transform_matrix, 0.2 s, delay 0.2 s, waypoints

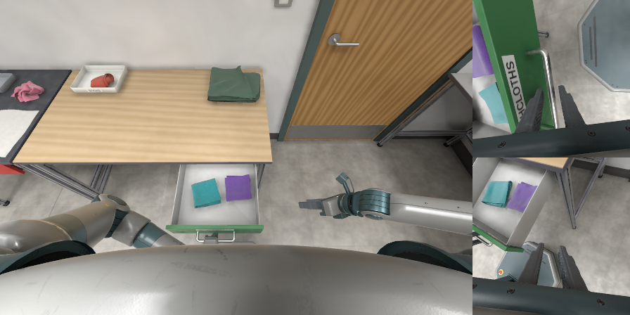R 342 -276 860, 26 41 -87, 33 -89 -32, 30. L 227 91 705, 46 1 -89, -89 0 -46, 31. Base. Head 0 60. Camera 120 -2 1610, 50 0 -87, 0 -100 0
right matrix: 0.906 0.334 0.259 0.342 0.208 -0.886 0.414 -0.276 0.368 -0.321 -0.873 0.860; gripper: 0.030
left matrix: 0.007 -0.886 0.463 0.227 -1.000 -0.004 0.006 0.091 -0.004 -0.464 -0.886 0.705; gripper: 0.031
base: 0.000 0.000 0.000
head: 0.001 1.045

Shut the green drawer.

right matrix: 0.909 0.331 0.252 0.342 0.208 -0.886 0.413 -0.275 0.361 -0.323 -0.875 0.861
left matrix: 0.006 -0.887 0.463 0.228 -1.000 -0.004 0.005 0.091 -0.003 -0.463 -0.887 0.704
head: 0.001 1.038
